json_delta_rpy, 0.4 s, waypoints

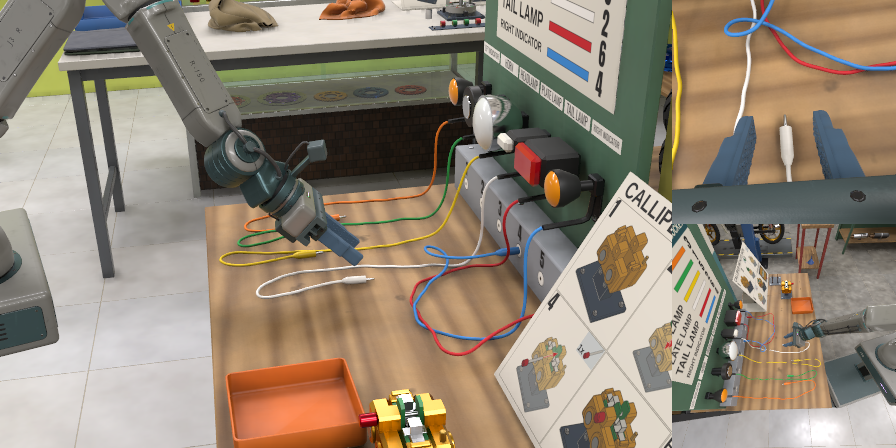R 596 -253 60, 67 -26 -69, -34 -94 2, 43. Camera 128 -1277 639, 36 83 -43, 91 -41 -3

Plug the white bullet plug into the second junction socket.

{"arm": {"position": {"x": -4.1, "y": 0.5, "z": -42.7}, "rotation": {"roll": 0.2, "pitch": 0.2, "yaw": 0.4}, "grip": 0.18}}
